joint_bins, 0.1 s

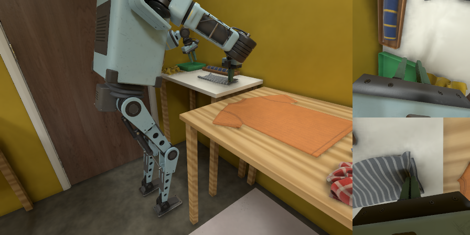R joints 69 29 -65 88 57 -92 51, 498 -164 824, 0 1 -100, -1 -100 -1, 2. L joints 50 29 -33 105 32 -99 -55, 525 231 894, 34 0 -94, -94 2 -34, 25. Torso joints 476. Base. Camera -351 -909 1127, 46 77 -44, 84 -54 -6

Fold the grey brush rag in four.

127 128 128 128 127 129 128 7 128 128 128 128 128 128 128 57 128 128 128 128
